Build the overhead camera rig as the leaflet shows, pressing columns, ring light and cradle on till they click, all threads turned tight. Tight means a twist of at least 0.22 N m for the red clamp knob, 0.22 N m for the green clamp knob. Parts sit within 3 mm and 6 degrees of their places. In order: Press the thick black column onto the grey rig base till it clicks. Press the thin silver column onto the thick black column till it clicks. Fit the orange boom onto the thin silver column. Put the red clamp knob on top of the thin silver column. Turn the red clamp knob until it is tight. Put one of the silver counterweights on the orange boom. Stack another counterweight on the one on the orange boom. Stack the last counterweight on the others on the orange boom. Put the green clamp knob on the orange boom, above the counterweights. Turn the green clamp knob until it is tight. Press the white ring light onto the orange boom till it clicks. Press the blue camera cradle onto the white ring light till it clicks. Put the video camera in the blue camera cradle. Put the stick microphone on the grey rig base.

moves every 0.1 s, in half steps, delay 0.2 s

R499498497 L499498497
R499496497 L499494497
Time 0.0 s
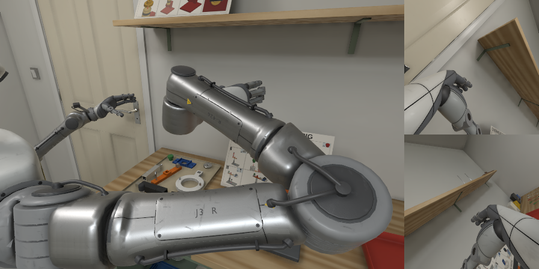C523 R526533415525508596595481477104t509490633i525612635m507613635r489613631e540548307 L412568504597502476478542412104t509510633i525388635m507387635r489387631e300624444

R499488497e501492503 L499486497e503488503
R499476497e500478500 L501476498e502476501
R499464496e500466500 L499464497e502464501
R499456496e500462500 L499456497e501460503
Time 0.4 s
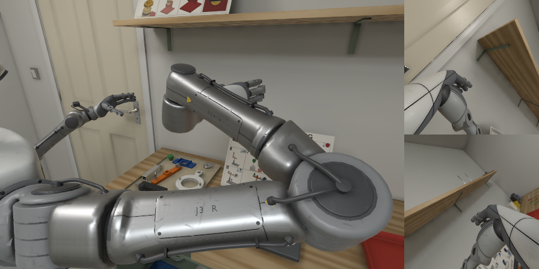C523 R526530415525508596595481477104t509490633i525612635m507613635r489613631e540545307 L412565504597502476478542412104t509510633i525388635m507387635r489387631e301622444

R499448497e499458502 L499448496e504458506
R499450497e501458504 L499448497e506458506
R499454497e501460503 L499454497e503458503
R499458497e501462503 L499458497e502460501
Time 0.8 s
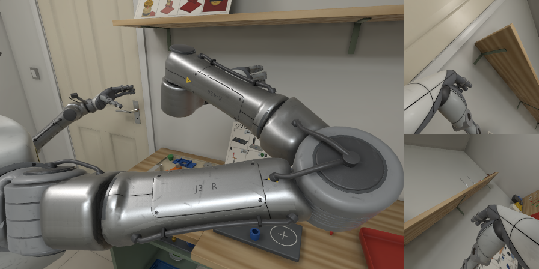C523 R526520415525508596595481477104t509490633i525612635m507613635r489613631e540536307 L412555504597502476478542412104t509510633i525388635m507387635r489387631e301613444

R499458497e501460503 L499458497e504458501
R499456497e500460500 L501456498e501456503
R499458497e500462500 L501458498e501458503
R499458497e499462502 L499458497e503460503
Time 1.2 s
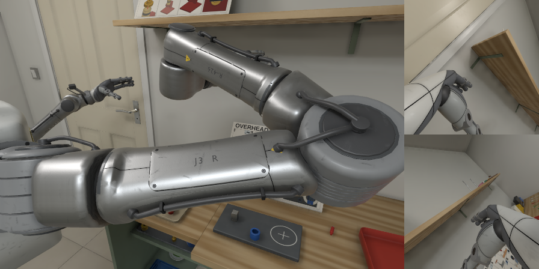C523 R526511415525508596595481477104t509490633i525612635m507613635r489613631e540527307 L412546504597502476478542412104t509510633i525388635m507387635r489387631e301604444

R499460496e499464502 L499458497e504462501
R499458496e500462500 L499456496e504460501
R499458497e501460503 L499456496e502458501
R499458497e501460503 L499458497e502458501
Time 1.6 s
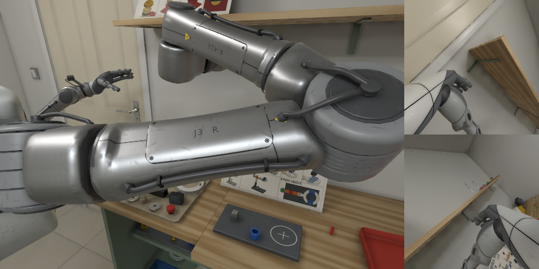C523 R526501415525508596595481477104t509490633i525612635m507613635r489613631e540518307 L412536504597502476478542412104t509510633i525388635m507387635r489387631e301595444

R499456497e501460503 L499456497e501456503
R499454497e499460502 L499456497e501456503
R499458497e499460502 L499458497e501458503
R499460496e500462500 L499460497e504460501
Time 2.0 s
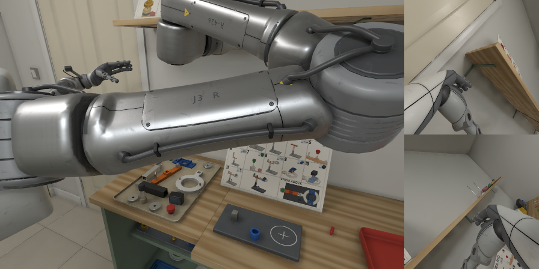C523 R525492415525508596595481477104t509490633i525612635m507613635r489613631e540509307 L412527504597502476478542412104t509510633i525388635m507387635r489387631e301586444

R499460496e502462501 L499458497e504460501
R499462497e501464503 L499462496e502460501
R499472497e501470503 L499472496e499462497
R499484497e502482501 L499484497e501478498
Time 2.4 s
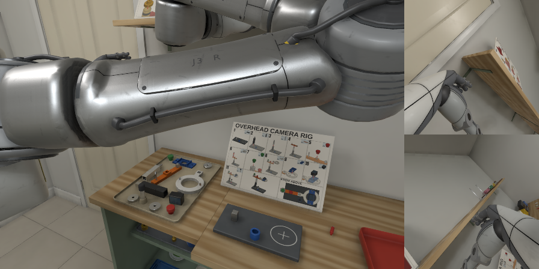C523 R526485415525508596595481477104t509490633i525612635m507613635r489613631e540501307 L412520504597502476478542412104t509510633i525388635m507387635r489387631e301577444

Le503492503
hold
L501496498
hold
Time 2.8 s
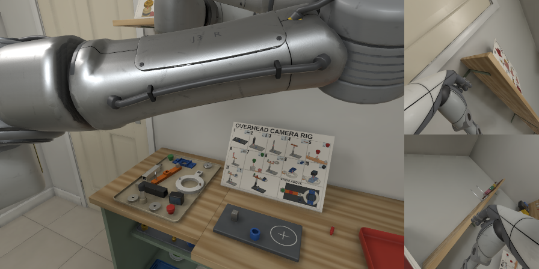C523 R525483415525508596595481477104t509490633i525612635m507613635r489613631e540498307 L412519504597502476478542412104t509510633i525388635m507387635r489387631e300575443

hold
B500500498
B498502492
B495504482
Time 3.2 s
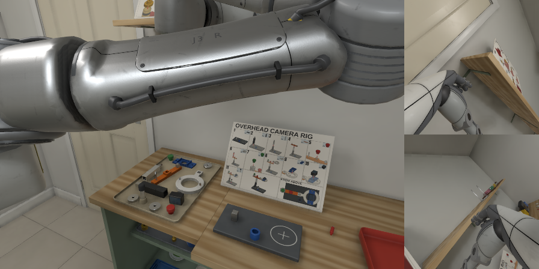C523 R526483415525508596595481477104t509490633i525612635m507613635r489613631e540498307 L412518504597502476477542412104t509510633i525388635m507387635r489387631e301575444

B493506472
B491507462
B489509453
B487511445
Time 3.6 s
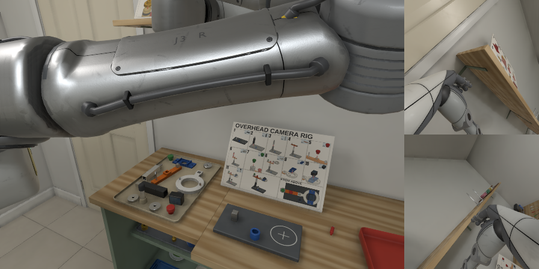C523 R529483400535508593593481467104t509490633i525612635m507613635r489613631e534498294 L424518500594501466469542415104t509510633i525388635m507387635r489387631e306575449

B485513438
B484515432
B483516427
B482517423
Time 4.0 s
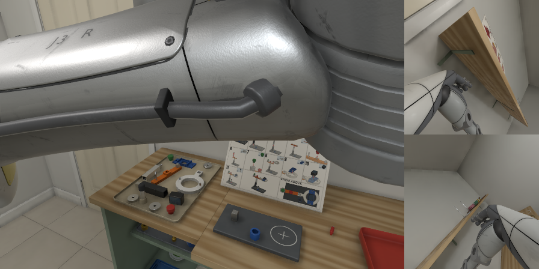C523 R531483375549508587586481453104t509490633i525612635m507613635r489613631e517498266 L444518490587502452455542421104t509510633i525388635m507387635r489387631e320575461

B481517420
R499498497 B481517419
B481517419
B482517421
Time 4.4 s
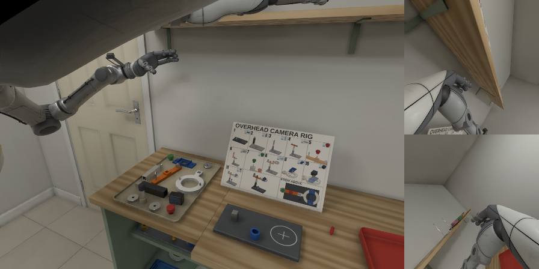C523 R524483333571508570570481432104t509490633i525612635m507613635r489613631e486498236 L471518468571502430436542436104t509510633i525388635m507387635r489387631e342575471

B482516423
B483515428
B484514432
B486513438
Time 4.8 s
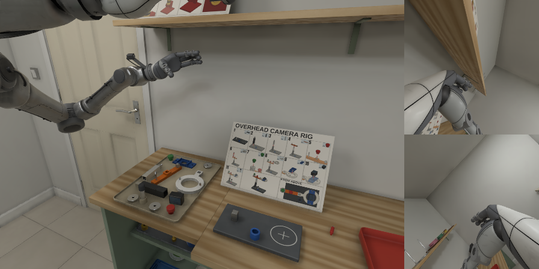C523 R513483304583508555555481419104t509490633i525612635m507613635r489613631e451498214 L488518446556502417425542450104t509510633i525388635m507387635r489387631e364575476

B487511446
B489510455
B491508464
B494505472
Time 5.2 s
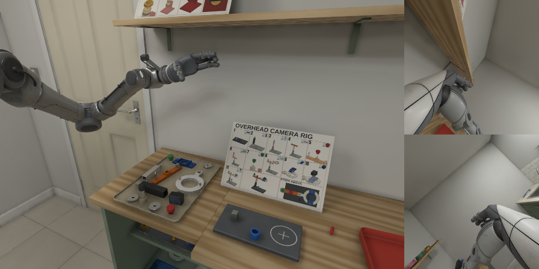C523 R499483283591508541541481411104t509490633i525612635m507613635r489613631e423498204 L498518427542502409417542463104t509510633i525388635m507387635r489387631e381575477

B496503483
B498501493
hold
hold
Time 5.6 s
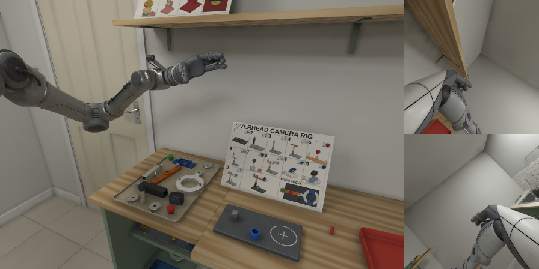C523 R493483276593508535536481409104t509490633i525612635m507613635r489613631e414498201 L500518420536502407415542468104t509510633i525388635m507387635r489387631e387575476

hold
hold
hold
Lr500509501
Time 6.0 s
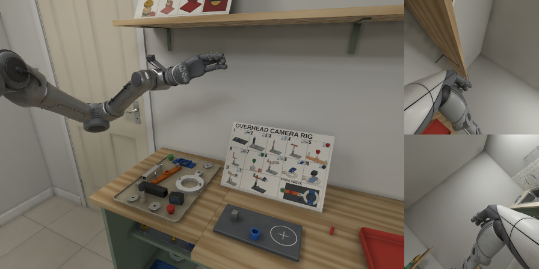C523 R493483276593508535536481409104t509490633i525612635m507613635r489613631e414498201 L500518420536502407415542468104t509510633i525388635m507387635r489387631e387575476

Lr499540495
Li501500500r500566467
Lr500556446
Lr502528451
